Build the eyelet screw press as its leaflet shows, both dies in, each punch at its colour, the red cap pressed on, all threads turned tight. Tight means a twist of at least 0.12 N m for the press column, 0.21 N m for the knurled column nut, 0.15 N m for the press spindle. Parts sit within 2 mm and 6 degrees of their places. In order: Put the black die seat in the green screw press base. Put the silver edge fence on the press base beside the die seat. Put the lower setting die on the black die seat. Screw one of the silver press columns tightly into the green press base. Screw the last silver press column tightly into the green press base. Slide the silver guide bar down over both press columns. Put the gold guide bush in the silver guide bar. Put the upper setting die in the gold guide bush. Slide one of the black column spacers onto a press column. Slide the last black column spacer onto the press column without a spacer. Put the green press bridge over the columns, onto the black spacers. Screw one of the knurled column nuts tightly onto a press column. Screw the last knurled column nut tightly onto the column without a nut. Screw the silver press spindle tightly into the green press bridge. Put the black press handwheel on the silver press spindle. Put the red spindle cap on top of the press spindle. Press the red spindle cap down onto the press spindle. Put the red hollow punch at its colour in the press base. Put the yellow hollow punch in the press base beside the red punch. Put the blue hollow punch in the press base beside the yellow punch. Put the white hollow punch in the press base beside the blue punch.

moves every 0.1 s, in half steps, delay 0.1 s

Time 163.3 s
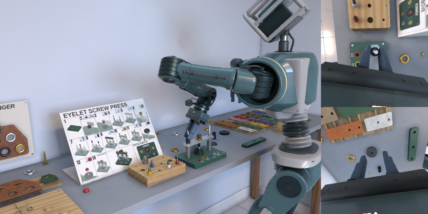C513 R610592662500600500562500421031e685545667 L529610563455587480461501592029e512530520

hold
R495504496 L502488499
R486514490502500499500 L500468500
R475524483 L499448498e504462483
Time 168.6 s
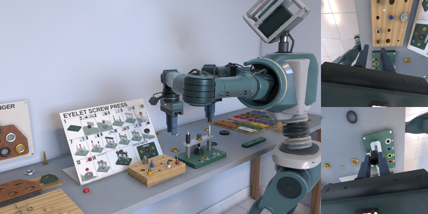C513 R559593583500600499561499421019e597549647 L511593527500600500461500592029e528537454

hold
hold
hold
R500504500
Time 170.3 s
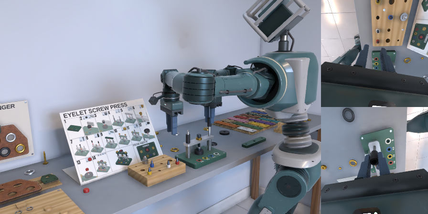C513 R559599583500600499561500421019e598552647 L511593527500600500461500592029e528537453

R500530500
R500536500
R500536500
R500532500
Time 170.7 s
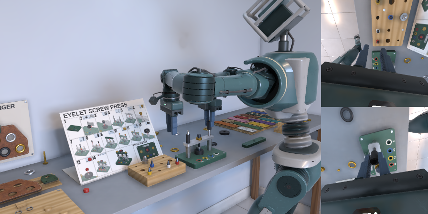C513 R559606583500600499561500421019e598556647 L511593527500600500461500592029e528537453

R500526500
R500522500
R500516500
R500508500
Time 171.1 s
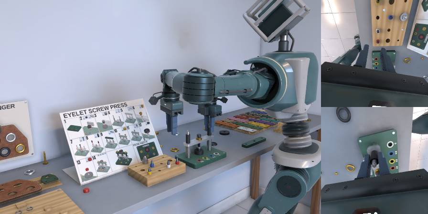C513 R559611583500600499561500421019e599558647 L511593527500600500461500592029e528537453

hold
hold
E492501
E468505
E435510
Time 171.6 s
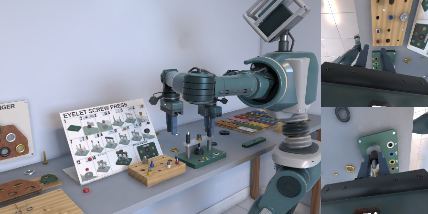C513 R559611583500600499561500421019e599558647 L511593527500600500461500592029e528537453

E405514
E391516
E395515
E419512
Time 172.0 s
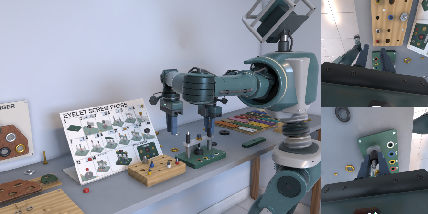C513 R559611583500600499561500421019e599558647 L511593527500600500461500592029e528537453

hold
hold
hold
hold
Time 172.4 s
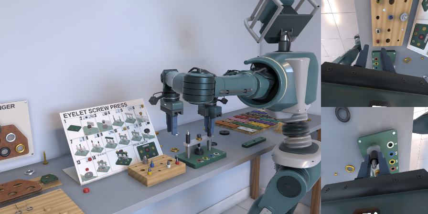C513 R559611583500600499561500421019e599558647 L511593527500600500461500592029e528537453

hold
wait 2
R500502500500500500510 L500500500500500500518
hold
L500502500
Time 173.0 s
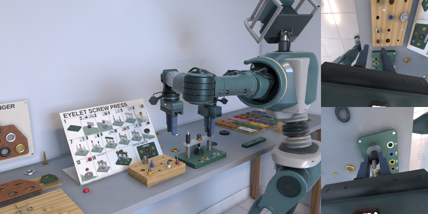C513 R559611583500600499561500421029e599558647 L511593527500600500461500592038e528537453

hold
R500498500
hold
R500490500 L507500505
R500472500 L523504518500498500500
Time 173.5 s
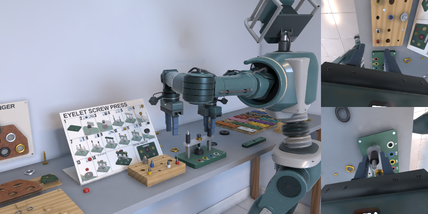C513 R559610583500600499561500421029e599558647 L511593527500600500461500592047e528536454

R500448500 L541508532501498498500
R503426503 L559512546501498498500
R512424518 L573514553501496498500
R531446547 L579514560501494496500e463476565
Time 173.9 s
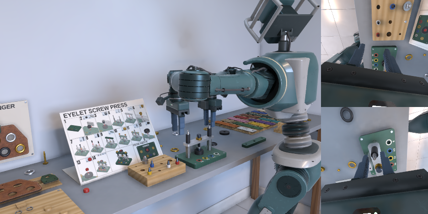C513 R560598584499600499561500421029e599551649 L521595535501600501460500591047e522534461

R548470573 L583514562502494494500e463472576
R554488585 L584514564501496496500
R555498587 L585516562501494496500
R558502586499500497500 L583516562502494494500
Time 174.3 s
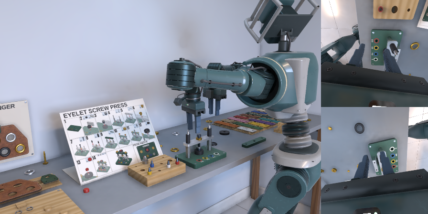C513 R570592600499600499561500421029e615549662 L539598549503600502456500590047e514529481

R558500586 L580516563502494494500e479486610
R557498588 L582516563501494496500
R557500588 L582516563501494496500
R557500588 L582518563502492494500
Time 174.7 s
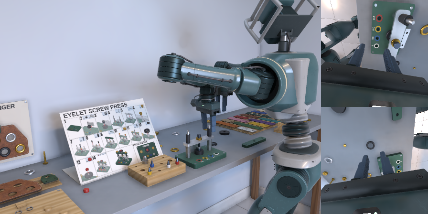C513 R582592619499600499561500421029e639549672 L558602563506600503452500588047e511527507

R557500588 L580520563501492496500
R558500586 L580526563503494497500
R557500588 L579532562503494497500e531520610
R557500588501500498500 L578532562504494495500e537522601
